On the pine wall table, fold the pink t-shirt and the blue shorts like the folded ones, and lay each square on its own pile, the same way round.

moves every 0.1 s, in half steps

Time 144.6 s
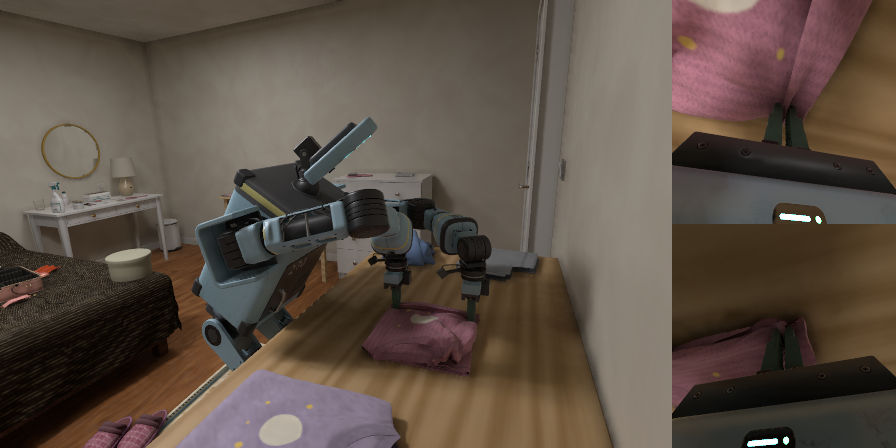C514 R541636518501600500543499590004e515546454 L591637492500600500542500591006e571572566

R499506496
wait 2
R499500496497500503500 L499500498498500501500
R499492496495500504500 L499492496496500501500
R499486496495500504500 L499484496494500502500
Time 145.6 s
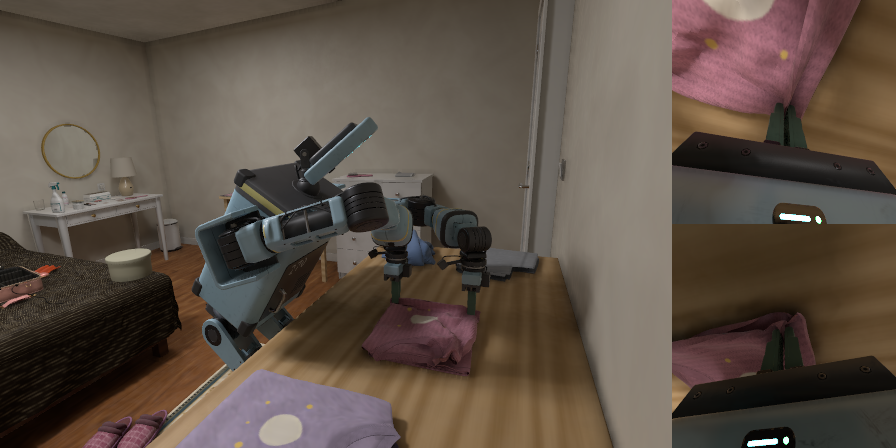C514 R541630517497600493542507590004e514543456 L590630491497600493542507590003e572570569

R499470492493502505500 L497470493493500505500
R497466493493502505500 L497466493493500505500
R496462491491500504500 L497462493491500504500
R495460487485498506500 L496458489487500505500
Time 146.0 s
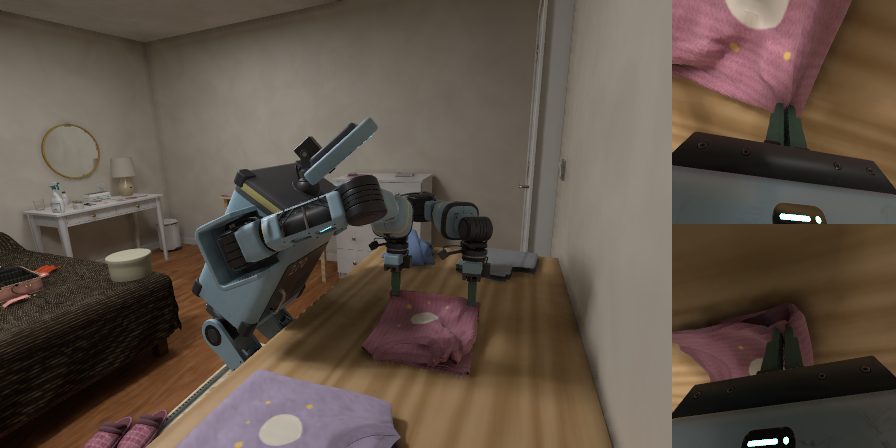C514 R540622515494599487542514590004e513539457 L589622489494599487542514590003e572567571

R495456482480498510500 L494454483482498509500
R494452474478498510500 L492450473476498511500
R492448467476498511500e494480511 L493448466475498512500
R491444459474498510500e496490501 L492444458475498512500
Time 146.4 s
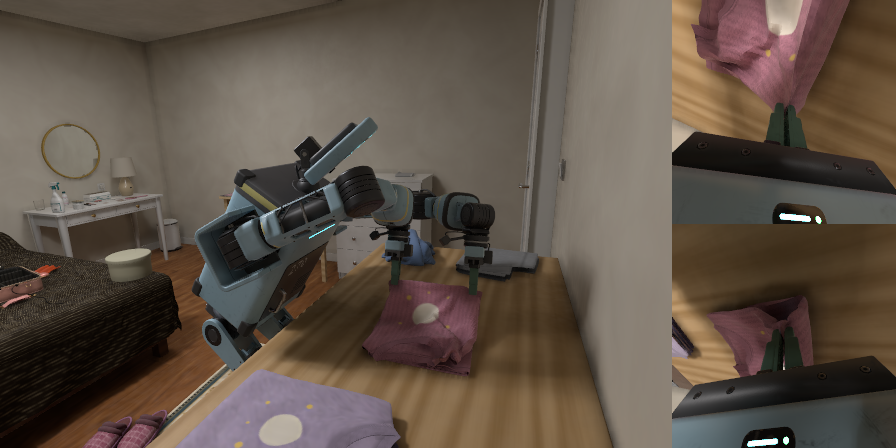C514 R538611509487595471539532586004e511534460 L588611483487595471539532586003e572566573

R490440452472496511500 L491442454474496510500
R492438445473496513500 L493440453472496511500
R492438445471496513500 L495438455472496511500e499494496
R492440445472496511500 L501440459472494511500e499492498
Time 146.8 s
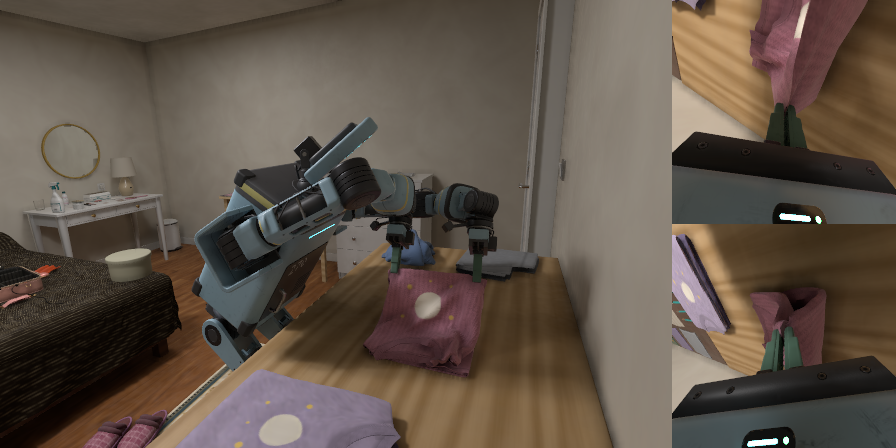C514 R536598498480585452533552579004e509529460 L587598474481586452533552579003e572565572

R494440445474492510500e479462508 L505440464474492510500
R499442441475486507500e475458503 L509440469475488507500
R502442439477484507500e474462495 L514440469476484505500
R505442436479482506500 L520442469476480505500
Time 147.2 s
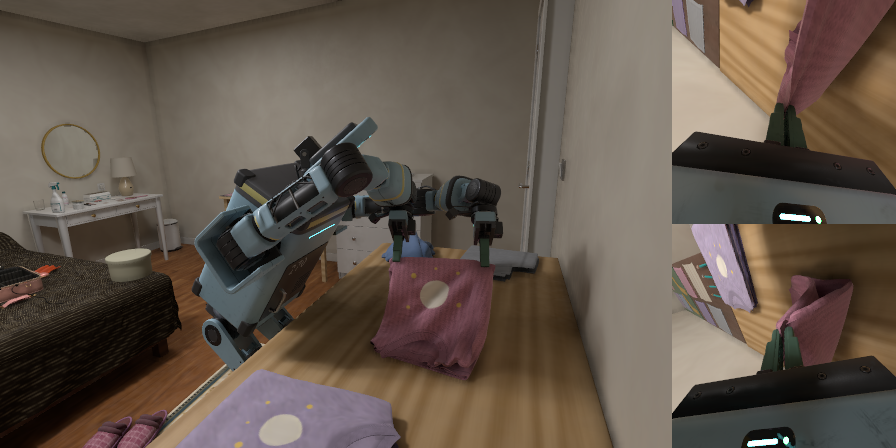C514 R536585485482575436522566571004e504521460 L589585467482574436522567571003e572563572

R509444434479480506500 L525444469479480506500
R514446435476480505500 L525446471479482506500
R516446436476482505500 L524446474476482505500
R518448442478480504500 L524448480478480504500
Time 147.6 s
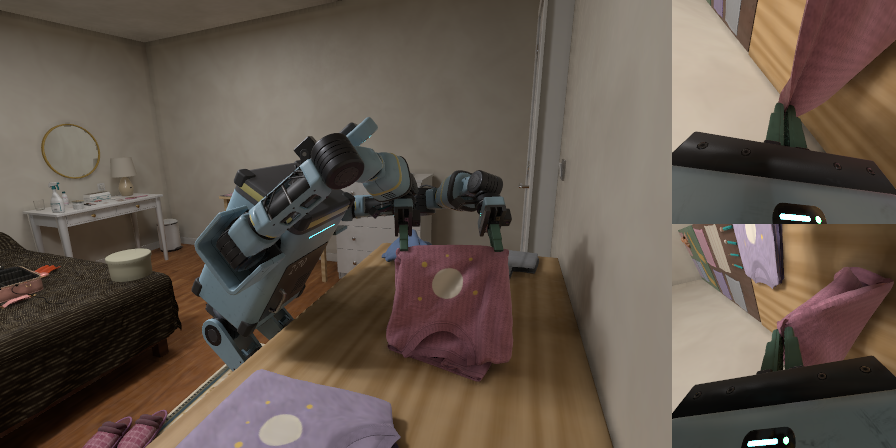C514 R539573471489563423510578562004e499516457 L594574461489562423510578562003e572563571

R522452446480478503500 L523450487480476503500
R526454449485472501500 L522452496485472501500
R529454452492468501500 L525454503491468499500e502464521
R530454454496466500500 L528454511495466498500
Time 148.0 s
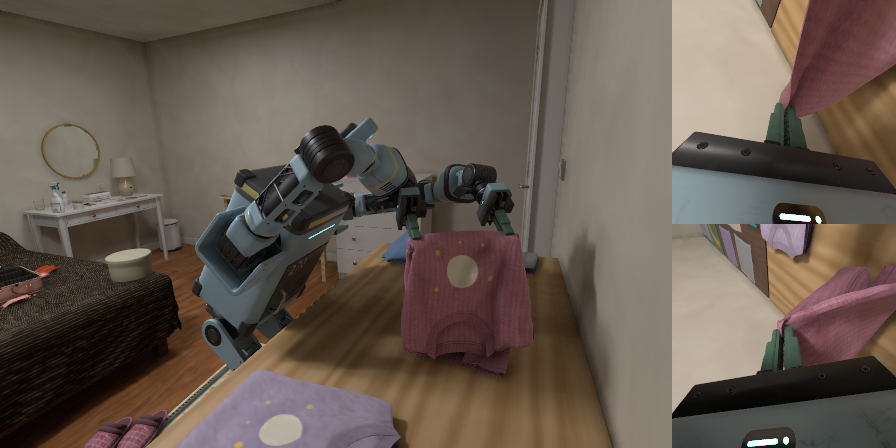C514 R545563460505556417496583555004e493511451 L600563460506555417497583555003e572559574

R532456456495466498500e470490449 L528456517496466500500
R535458457495466498500e479506440 L530458523496468500500
R538462460496468500500e480510443 L532462526496468500500
R539466462494468500500 L528468528496468500500
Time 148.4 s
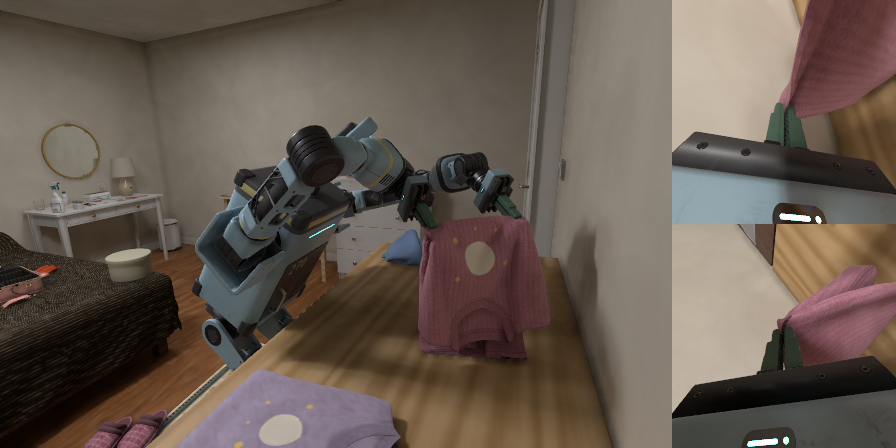C514 R553555451526553419484585551004e488511440 L606555465526552419484585550003e571551579

R540468465493468498500 L525466531496468500500
R541474472495470498500 L520474531496470500500
R544478475497470497500e483514462 L518478530496470500500
R545482478497470499500e491528454 L514482527497470499500
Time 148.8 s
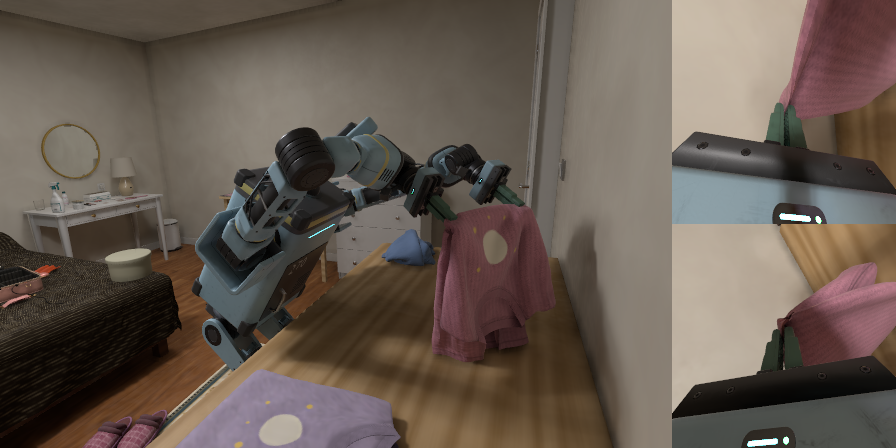C514 R562549445545550426475587543004e483512432 L610549471544550426474587543003e570545584

R544484481497470499500e495536453 L514482525497470499500
R545484483497470499500e496536456 L512484525497470499500
R544486485497470499500e499538460 L513486527499470498500
R544488487499472498500e501540463 L512488525499472498500
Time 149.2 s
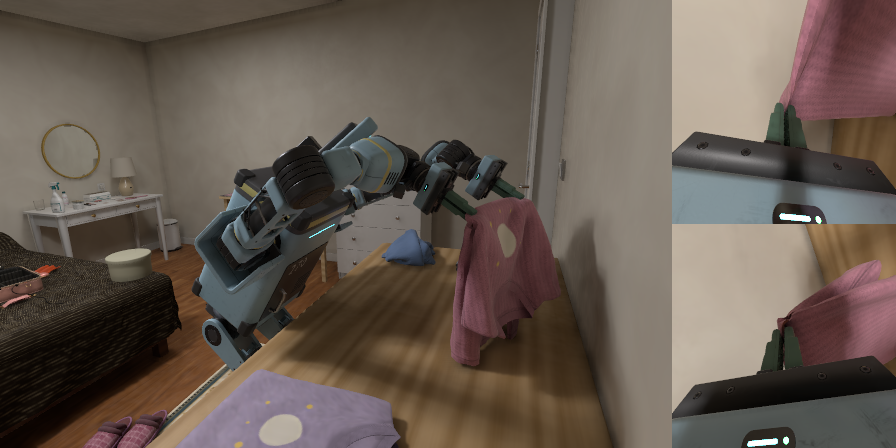C514 R571546441560549437466587535004e483520423 L613546477560549437467587536003e569541585

R544490487499474498500e503540469 L509490524497474499500
R543492490499476498500e505538474 L509492522498476501500
R542492492499478498500e504528481 L509490522500476500500
R539494496497478499500 L508492521500478500500
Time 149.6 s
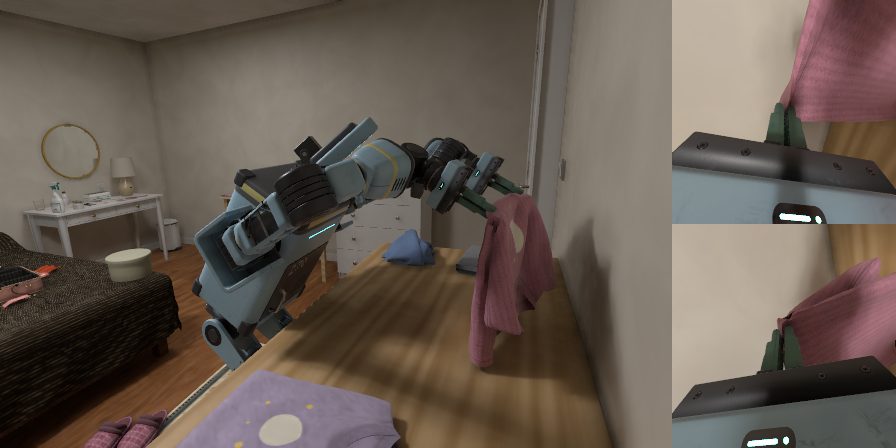C514 R581544439570548448461587529004e484528417 L615544482571548448461588528003e568538585

R536492495497478499500 L508494521499480498500
R535496495499480498500 L507496519499482498500
R535498497499482498500 L507496519499482498500
R532498499499484498500 L505498518500482500500
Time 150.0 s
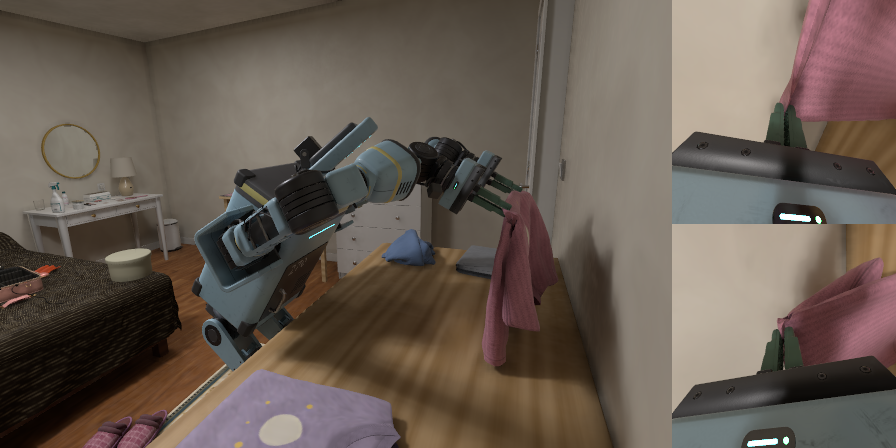C514 R589544438578547458458588523004e484531416 L617543486578547458459588523003e567536584

R528498500499486498500 L504498516498486501500
R515498501 L504500509498492501500
R504498500 L501500504
hold
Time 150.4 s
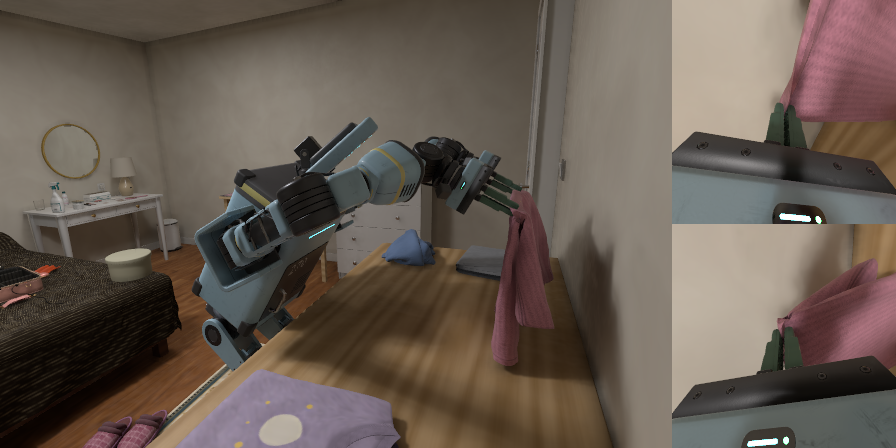C514 R592543438580547462458588521004e485532416 L617543487580547462457588520003e567536583

hold
R500500500498498501500
hold
R500500500500500500500
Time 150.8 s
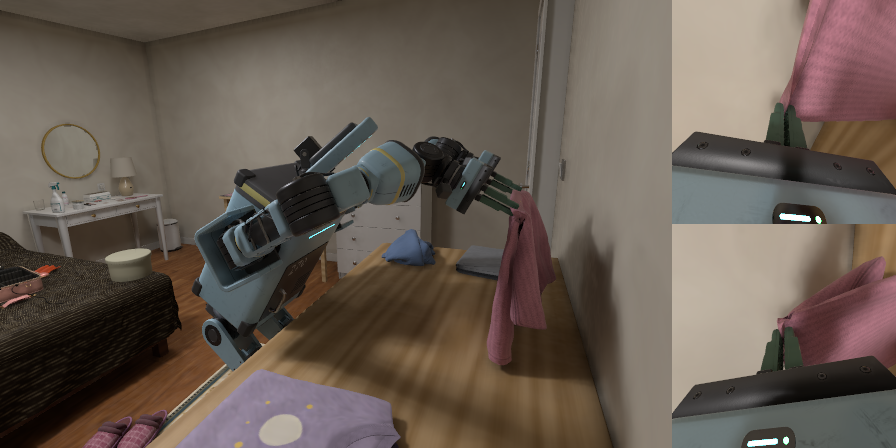C514 R592543438580547462458588520004e485532415 L617543487580547462457588520003e567536583

hold
hold
hold
hold
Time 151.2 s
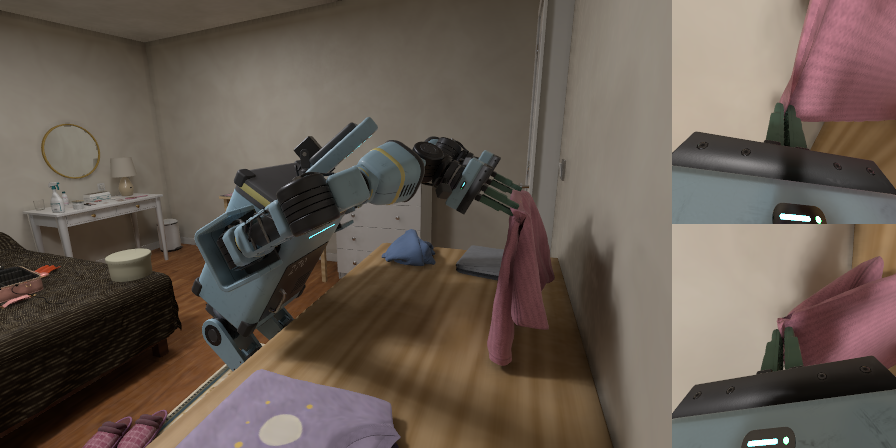C514 R592543438580547462458588520004e485532415 L617543487580547462457588520003e567536583

hold
hold
hold
hold
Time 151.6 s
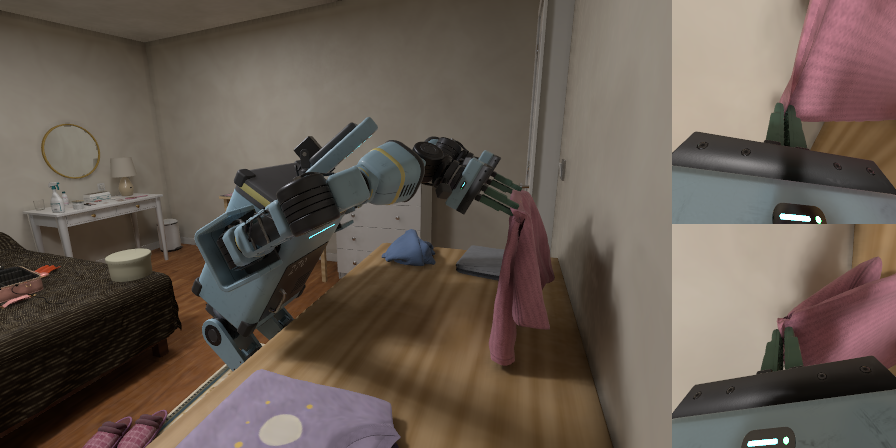C514 R592543438580547462458588520004e485532415 L617543487580547462457588520003e567536583

hold
hold
hold
hold
hold
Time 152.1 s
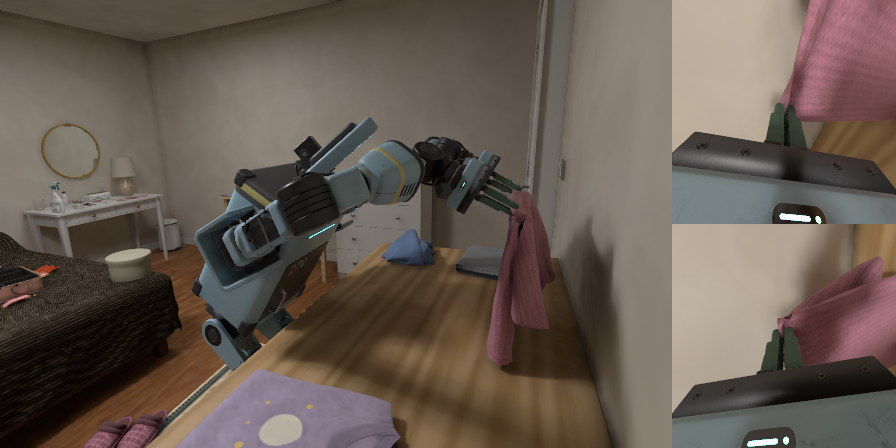C514 R592543438580547462458588520004e485532415 L617543487580547462457588520003e567536583

hold
hold
hold
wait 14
B499498500
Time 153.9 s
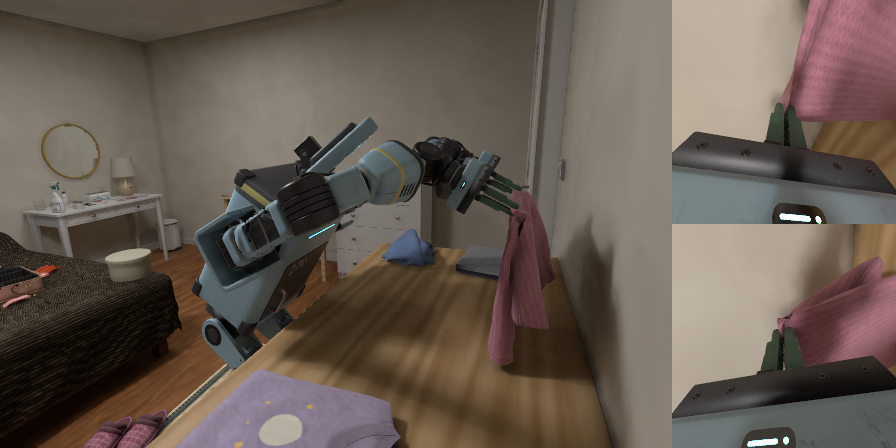C514 R592543438580547462458588520004e485532415 L617543487580547462457588520003e567536583

B499495500
R497500499 B499492500
B498489500
B497486500
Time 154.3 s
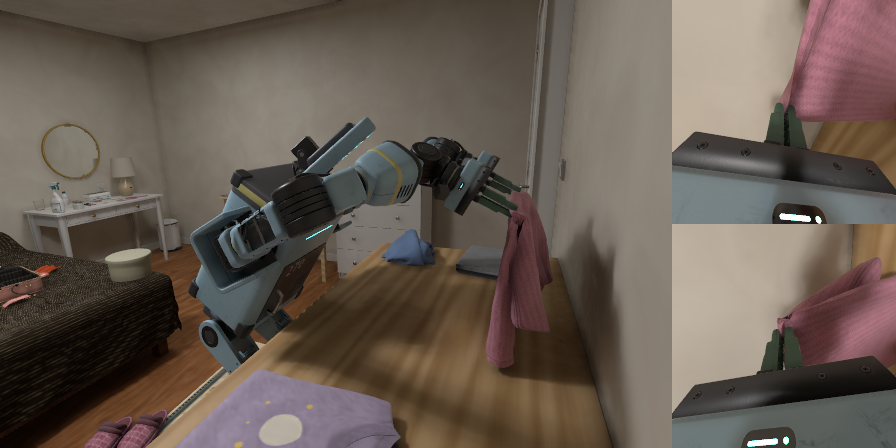C514 R589543435580547462458588520004e483532413 L615543484580547462457588520003e565536581

B496483500
B496481500
B496479500
B496477500
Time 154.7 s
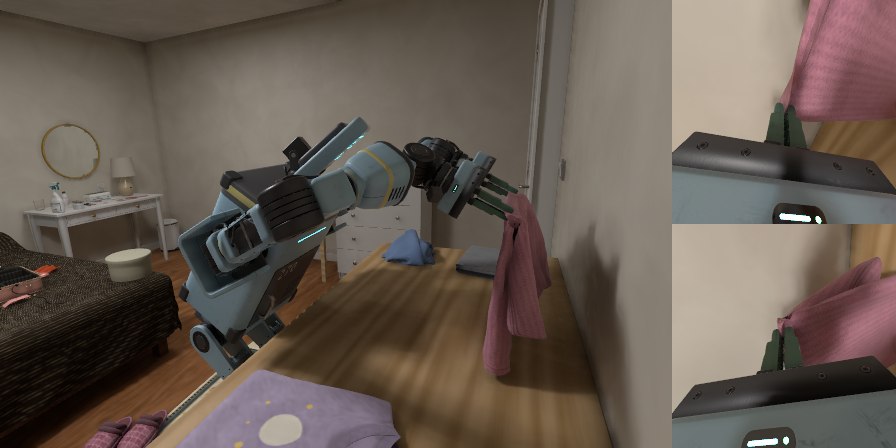C514 R584543428580547462458588520004e478532406 L610543477580547462457588520003e560536574

B495474500
B494472500
B494470500
B493469499
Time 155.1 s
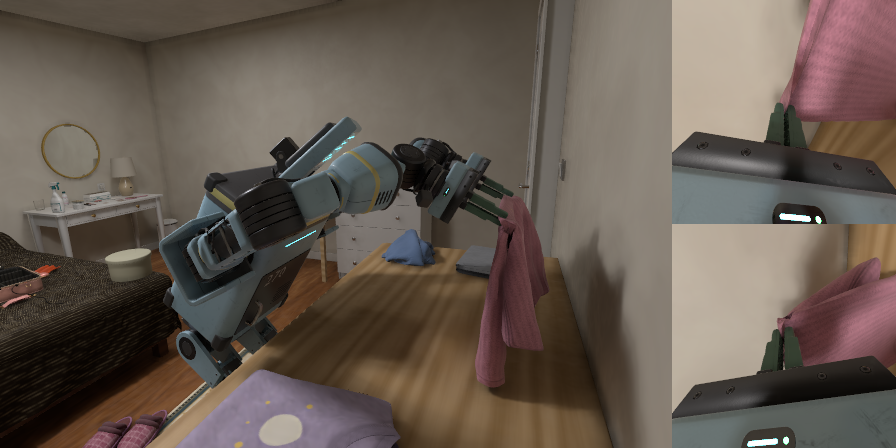C514 R576543418580547462458588520004e471532397 L602543467580547462457588520003e553536564

B493467499
B493465500
B493464500
B492463500
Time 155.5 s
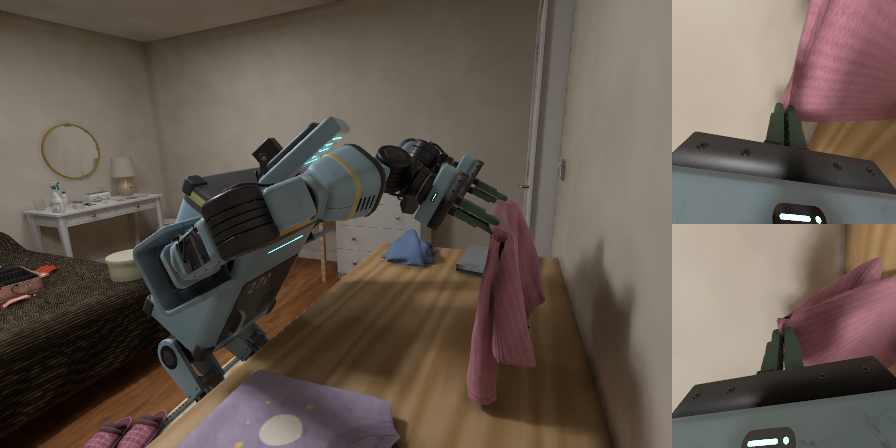C514 R567543405580547462458588520004e461532384 L593543454580547462457588520003e544536552

B492462500
B492461500
B492460500
B492460500
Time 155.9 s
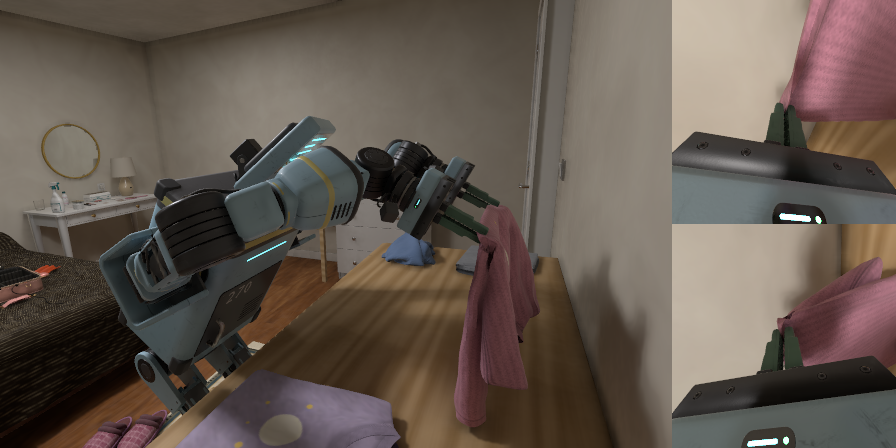C514 R556543391580547462458588520004e451532371 L582543441580547462457588520003e534536538

B492460500
B492460500
B492460500
B492460499
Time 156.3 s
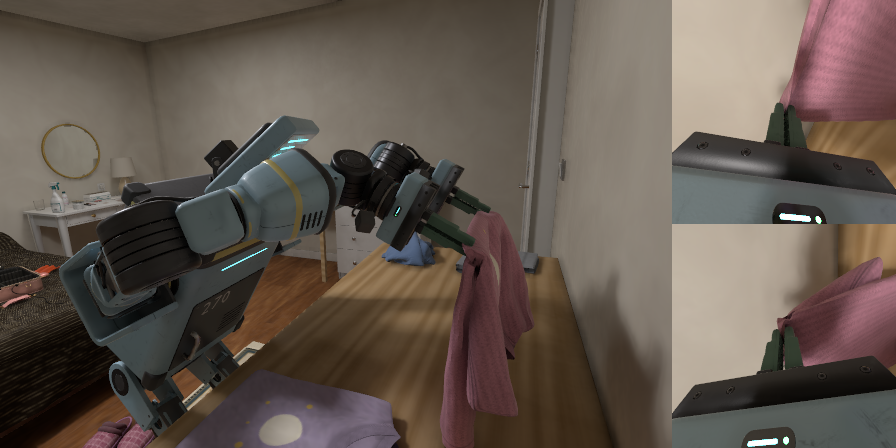C514 R546543377580547462458588520004e440532357 L572543426580547462457588520003e523536524

B492461499
B492462500
B493463500
B493464500
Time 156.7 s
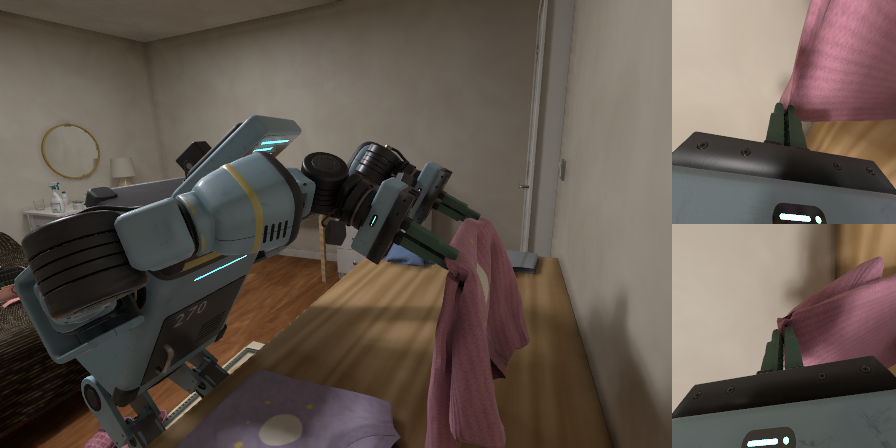C514 R536543363580547462458588520004e430532343 L561543413579547462457588520003e513536510

B493465500
B493467500
B493469500
B494470500
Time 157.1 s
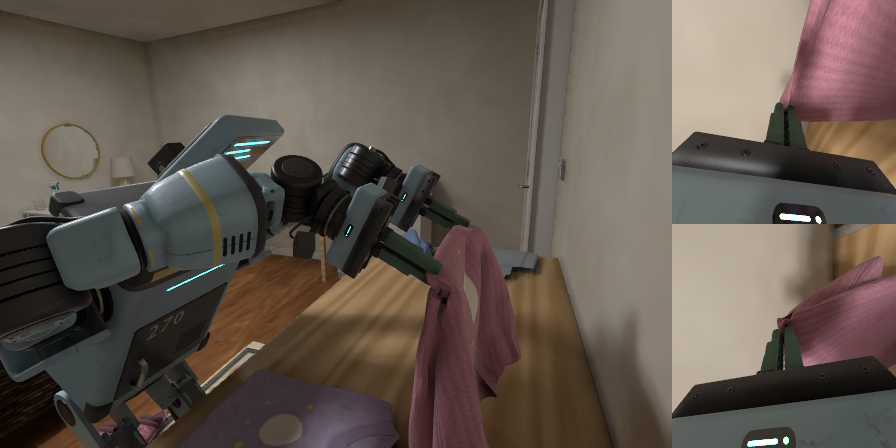C514 R527543352580547462458588520004e421532331 L553543401579547462457588520003e504536499

B495472500
B495474500
B495477500
B495479500
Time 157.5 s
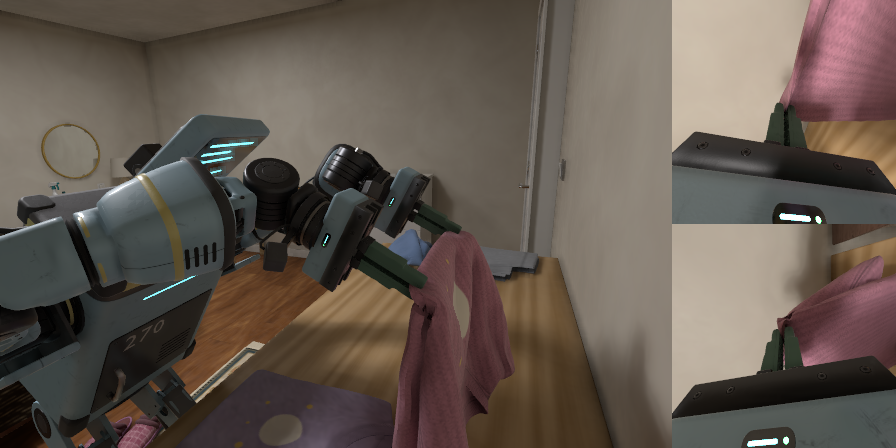C514 R520543343580547462458588520004e414532322 L546543392580547462457588520003e497536489

B496481500
B497484500
B498487499
B498489499
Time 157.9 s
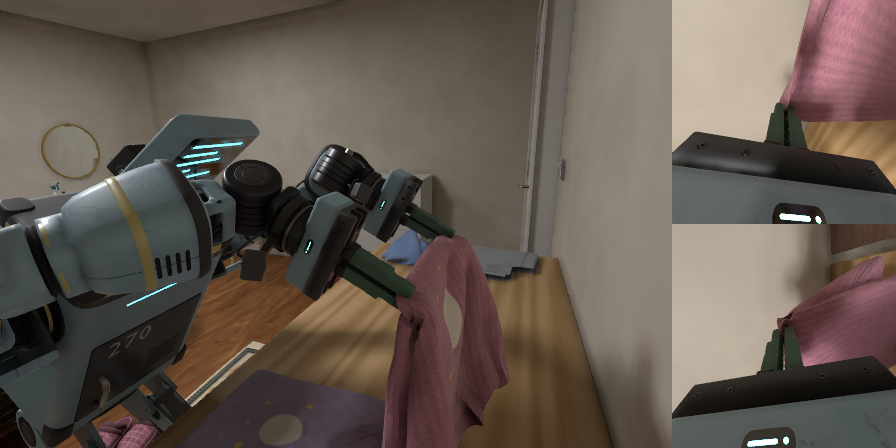C514 R516543337580547462458588520004e410532316 L542543387579547462457588520003e493536483

B498492500
B499495501
B499497500
hold
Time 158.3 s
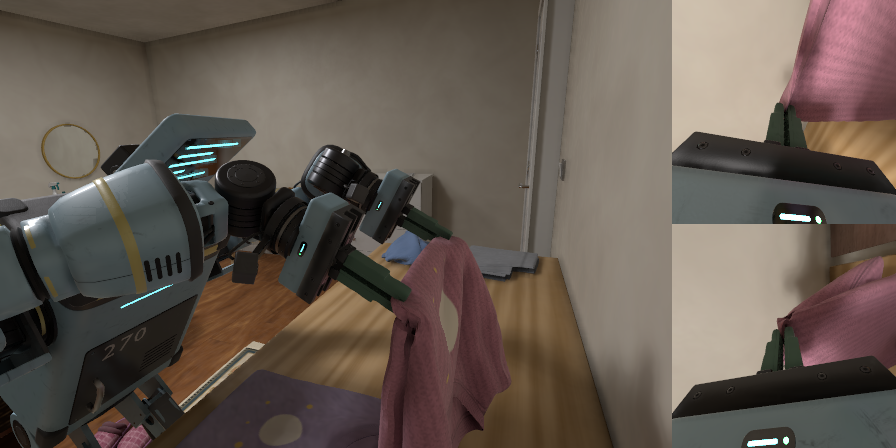C514 R515543336580547462458588520004e408532314 L541543385579547462457588520003e491536481

hold
hold
hold
hold
hold
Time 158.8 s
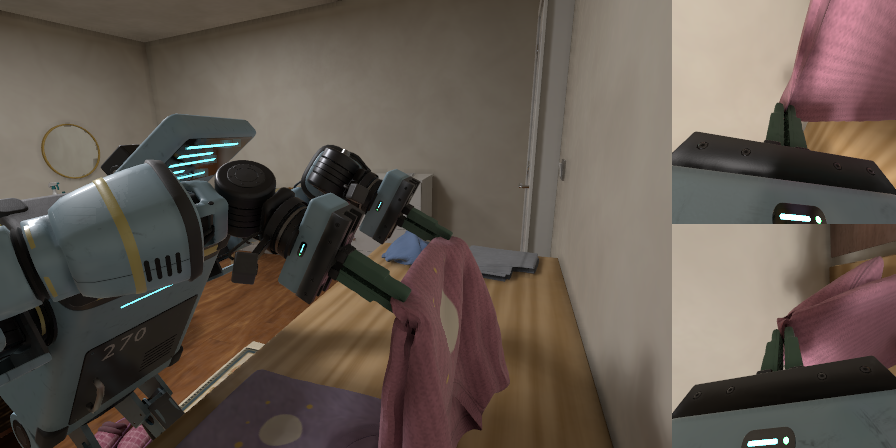C514 R515543336580547462458588520004e408532314 L541543385579547462457588520003e491536481

hold
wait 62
R498510501501500502500 L498510501501500502500
R496522501501500504500 L496520501501500504500
R496528501503500507500 L493528505502500506500
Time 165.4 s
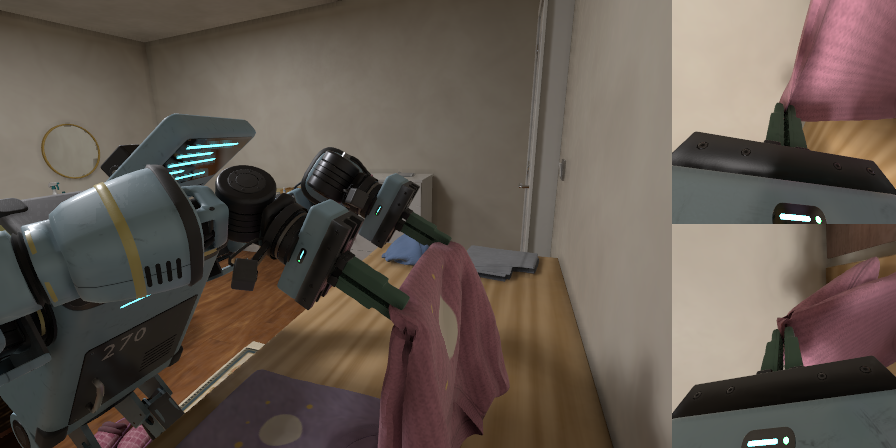C514 R514546336579549462456587521004e408533313 L540546385579549462456587521003e491536481

R494530502503500507500 L491530505503498507500
R491526505503498507500 L490526506504498509500
R488520507504498509500 L486520508505500509500
R482510509504500509500 L480512510505500507500
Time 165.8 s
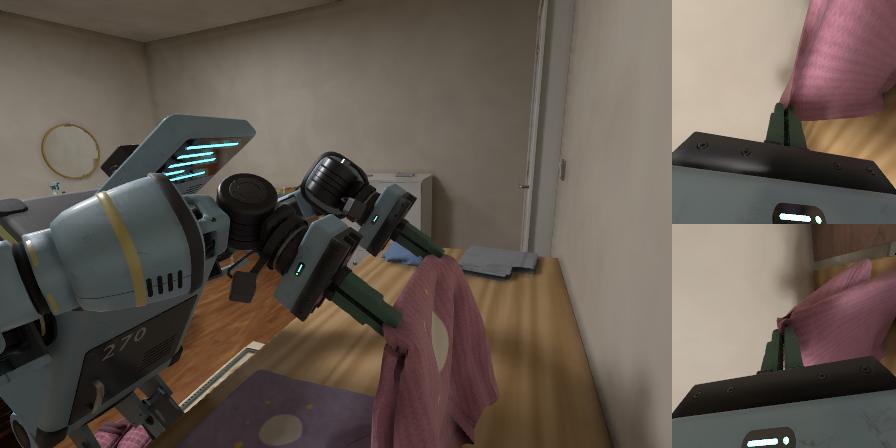C514 R512551337576555464451584523004e408534313 L537551387576555464451584524003e492538482

R476506511504500509500 L475506512503500507500
R469502514504500509500 L467502515504498509500
R463502516503500507500 L462502519504498509500
R458502520505500507500 L457502521504500509500e495486515
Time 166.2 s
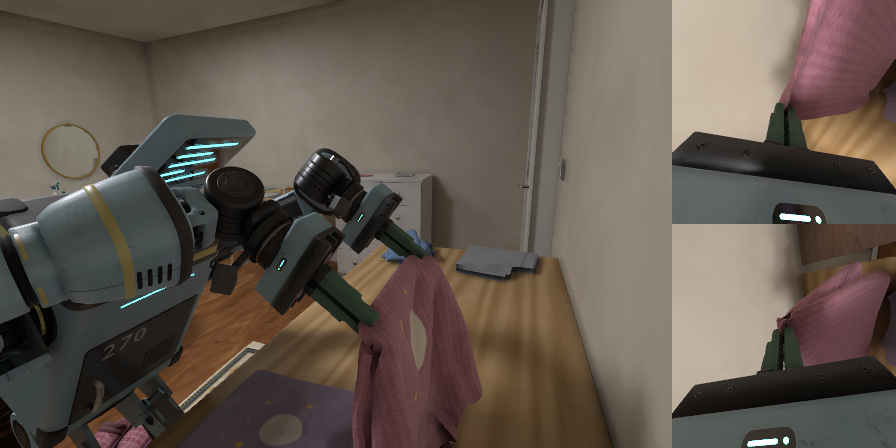C514 R505552340572560466446580525004e406533312 L530552390572560466446580525003e491537484

R455502522505498509500 L453500522504500509500
R453500522504498511500 L453500522504498509500
R453502522504500511500 L452504521505498509500
R457502521504500509500 L457504521505500509500
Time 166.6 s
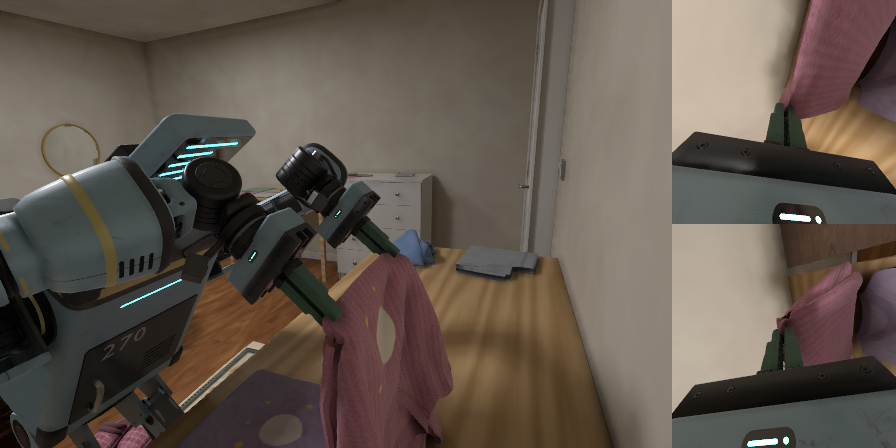C514 R495552345568566468440575528004e403531310 L520553395569566468441576528003e490535487

R460504520503500507500e483488496 L460504520504500509500
R462506517503500507500 L462506519504498509500
R463506516504500509500 L463508516503498507500
R467508515503500507500 L465508514503500507500e495490508
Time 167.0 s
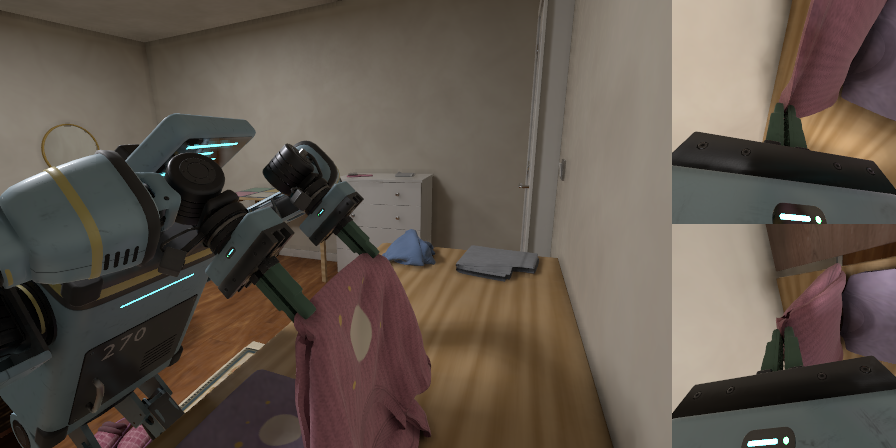C514 R487554349565570470436571529004e400530310 L512554399565570470436571529003e490534489

R472508515505500507500 L469508514503500507500
R473508514 L473506513502500506500
R475506512502498506500e497508493 L475506512502500506500
R478506510502498506500e504514494 L478506510
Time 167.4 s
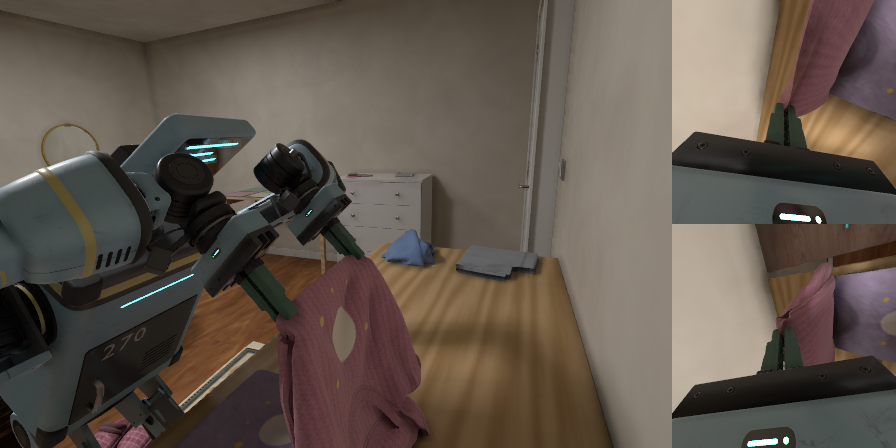C514 R481555352562573472433568530004e399530309 L506555402562573471433568530003e489532491

R483506506502500506500e505512496 L484504508501498504500
R491504504e504506499 L491504505
L496500501501500502500
hold
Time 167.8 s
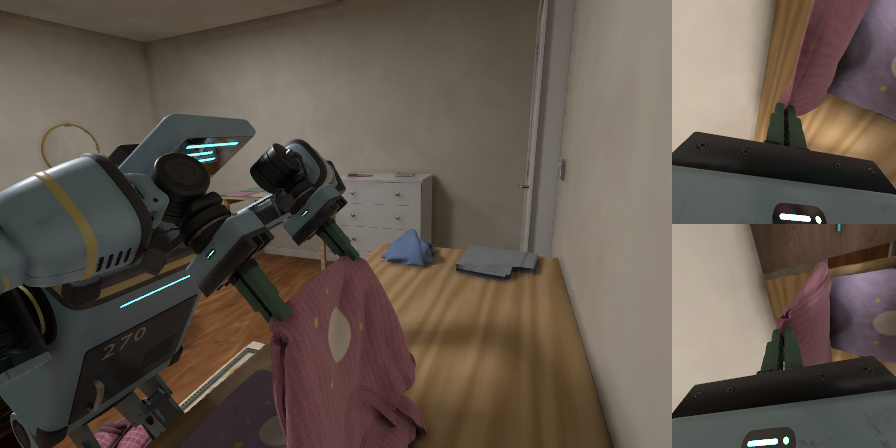C514 R480556353561574472432567531004e400532308 L504556403561574472432567530003e489532491

L500500500
hold
hold
hold
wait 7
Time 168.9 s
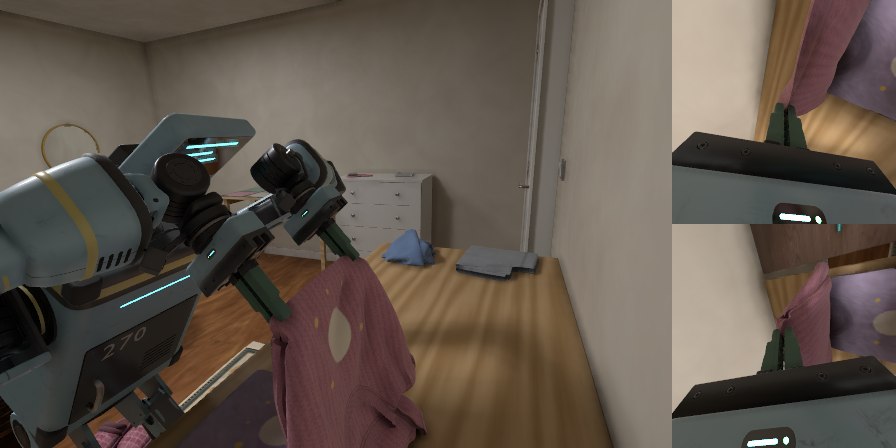C514 R480556352561574472432567531004e400532308 L504556403561574472432567530003e489532491

R494498502501500502500 L494500502501500502500
R491498505501500504500 L491498504503500503500
R488498507502500506500 L487496505504500505500
R485498506502500506500 L485496506502500506500
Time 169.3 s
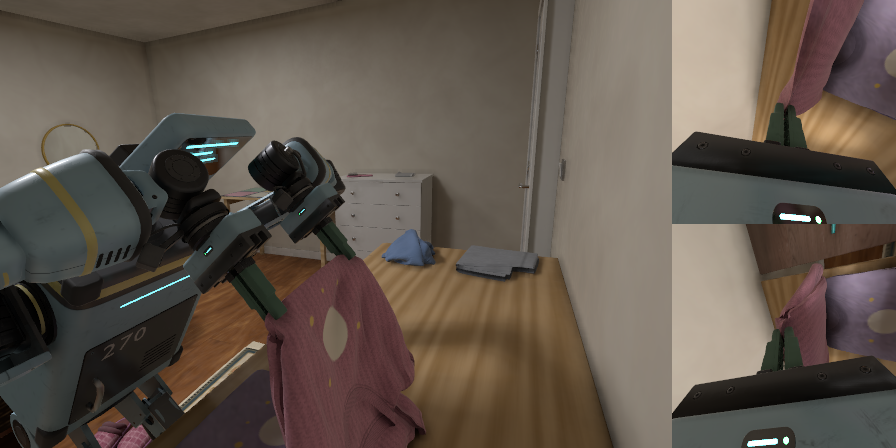C514 R478556354559576473430565531004e399531308 L502556404559576474431565532003e489531491

R483496506503500507500 L484498508503500507500
R483496506503500507500 L482498509503500507500
R482496509505500507500 L480496510503500507500
R480496510505500507500 L480496510503498507500
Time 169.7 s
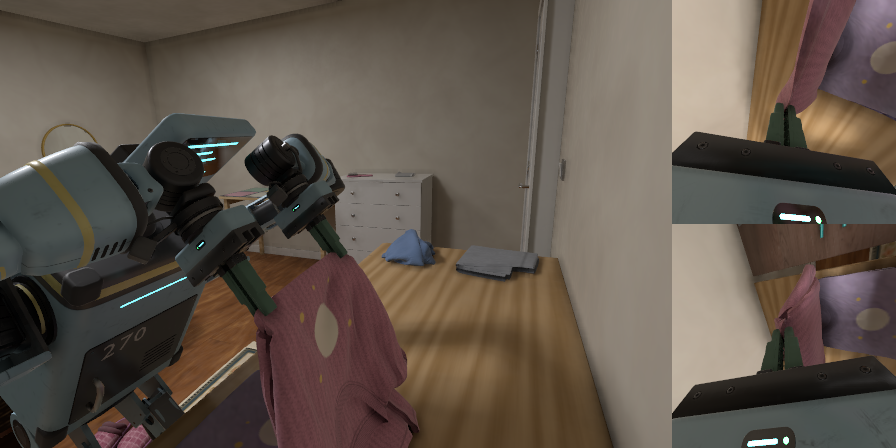C514 R474555355555580475427560533004e399530308 L498555405555580475427560533003e489531491

R479496508504500509500 L481496507504498509500
R481496507504500509500 L481496507504500509500
R484496508503500507500 L484496508503500507500
R486498508502500506500 L484498508502500506500
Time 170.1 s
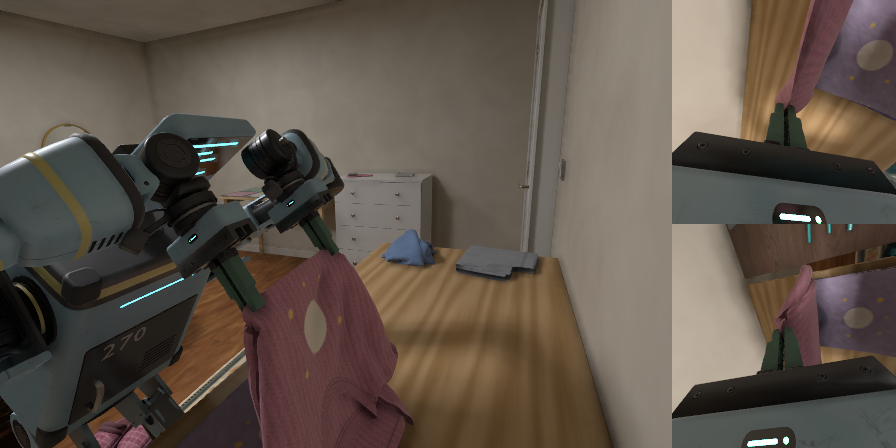C514 R470554357550583477424555534004e399529309 L494554407550583477424555534003e488530491

R488498507502500506500 L485498506504500505500
R491498504 L491498504
R494498502501500502500 L494498502501500504500
L498500501
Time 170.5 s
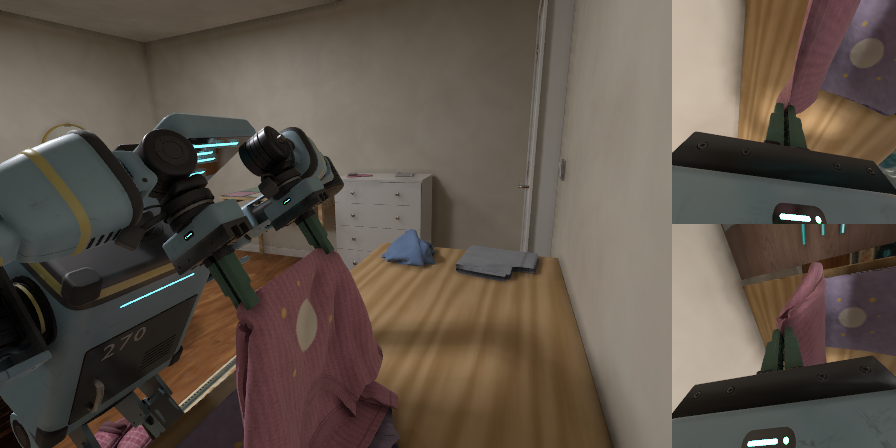C514 R468554358549585478423553535004e399529309 L492554408548585478422553535003e488529490

R500500500
hold
hold
hold
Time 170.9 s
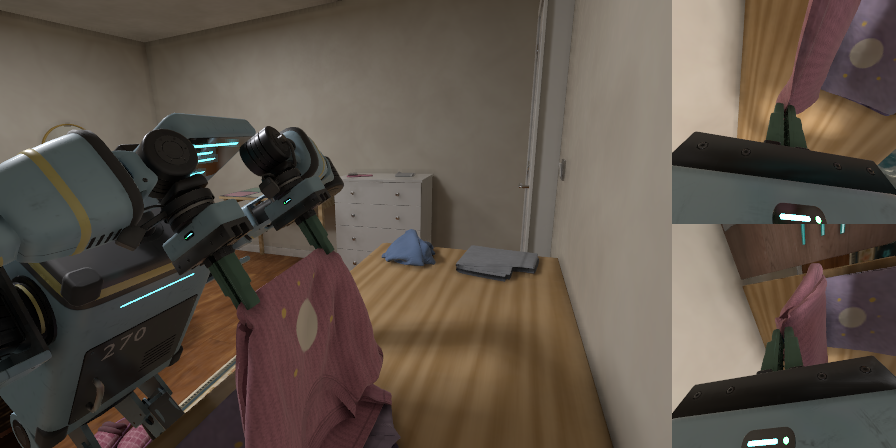C514 R468554358548585478423553535004e399529309 L492554408548585478422553535003e488529490

hold
hold
hold
hold
